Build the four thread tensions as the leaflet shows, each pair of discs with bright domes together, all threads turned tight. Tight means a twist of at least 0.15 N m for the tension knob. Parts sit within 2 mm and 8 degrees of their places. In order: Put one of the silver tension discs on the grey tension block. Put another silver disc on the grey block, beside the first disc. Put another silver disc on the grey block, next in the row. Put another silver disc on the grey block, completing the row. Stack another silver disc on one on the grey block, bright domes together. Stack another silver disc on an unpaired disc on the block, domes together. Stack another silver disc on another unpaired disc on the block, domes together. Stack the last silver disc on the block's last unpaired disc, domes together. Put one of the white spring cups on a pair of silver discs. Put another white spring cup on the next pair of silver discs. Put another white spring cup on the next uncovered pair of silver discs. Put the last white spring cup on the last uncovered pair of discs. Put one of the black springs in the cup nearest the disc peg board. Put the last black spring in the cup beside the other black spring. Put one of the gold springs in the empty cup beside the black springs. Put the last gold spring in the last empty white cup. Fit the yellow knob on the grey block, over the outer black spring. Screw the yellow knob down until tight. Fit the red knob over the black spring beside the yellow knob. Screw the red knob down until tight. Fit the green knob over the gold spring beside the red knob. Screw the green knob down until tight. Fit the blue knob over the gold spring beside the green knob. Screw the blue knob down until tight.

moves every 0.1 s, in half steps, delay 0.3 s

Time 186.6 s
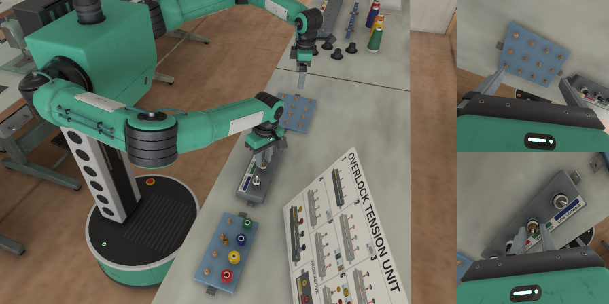C544 R525694438500600500418500442027e459612377 L564673522500600500490500401110e513618600

R458488415500492500500
R455496407500492500500
R455502407500492500500
R455508407498492502500
R453512406498492502500e437508451
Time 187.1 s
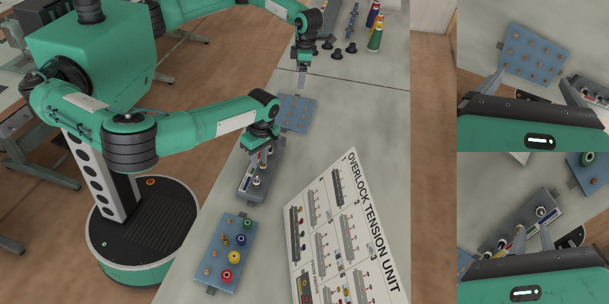C544 R518686424500600500422500437027e446609363 L564672522500600500490500401110e513618600

R453514406500490500500e435506455
R455514407500490500500
R454516409500492500500
R456516411500492502500
R460518419500492502500
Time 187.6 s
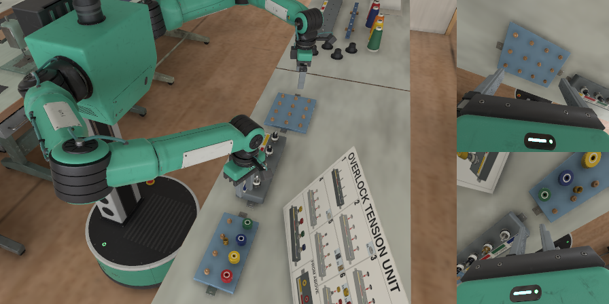C544 R506689398500600500428500430027e427611349 L564673522500600500490500401110e513619600

R465520429498492500500
R475524452498494500500
R486524475500496500500
R495514492
hold
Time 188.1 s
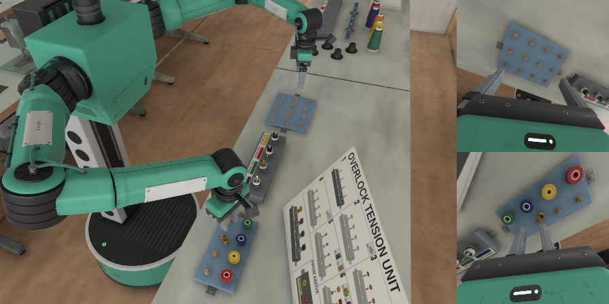C544 R496695377500600500434500425027e412615342 L564672522500600500490500401110e513619600

hold
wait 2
R498498502
hold
R498498502
R498498502
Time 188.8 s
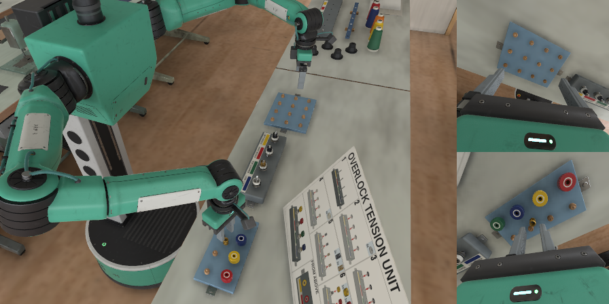C544 R495698375500600500434500425027e412616341 L564672522500600500490500401110e513619600

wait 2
R498514500
R498530498e516504505
R498534498e516506505
R500528500e512512503
R498524502
R498518502
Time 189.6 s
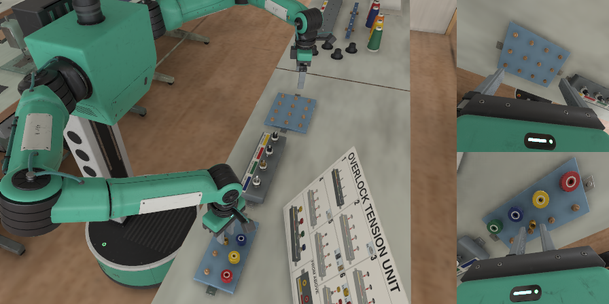C544 R495703375500600500434500425027e413617342 L564672522500600500490500401110e513619600

R498512500
hold
hold
R498496502500500500496
hold
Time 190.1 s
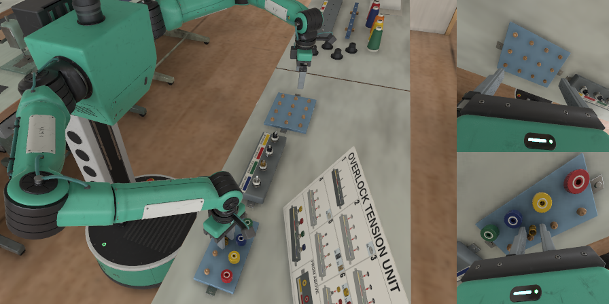C544 R495707375500600500434500425027e414619342 L564672522500600500490500401110e513618600

hold
hold
hold
R498500500500500500496
hold
R498498500500500500496
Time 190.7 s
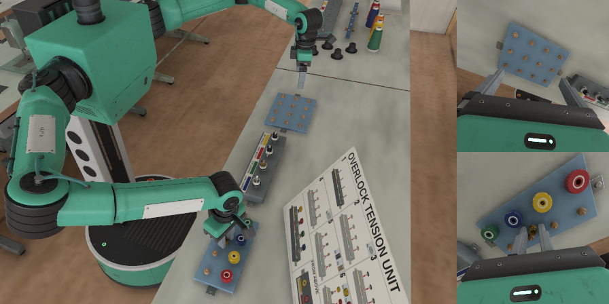C544 R495707375500600500434500425023e414619342 L564672522500600500490500401110e513618600

hold
R498498502500500500496
hold
hold
R498498500
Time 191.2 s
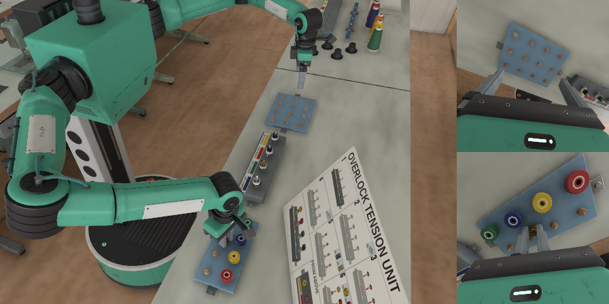C544 R495707375500600500434500425015e414619342 L564672522500600500490500401110e513618600

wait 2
R498474500
R500446502
R503420512
R508410525
R521418546
R533436569500500500500e550466526
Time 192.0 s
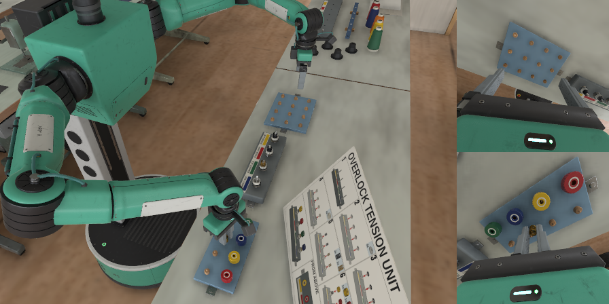C544 R496700375500600500434500425015e413616342 L564672522500600500490500401110e513618600

R542462583e568472535
R544484591e575484539
R545494595
R543498595
R544500591
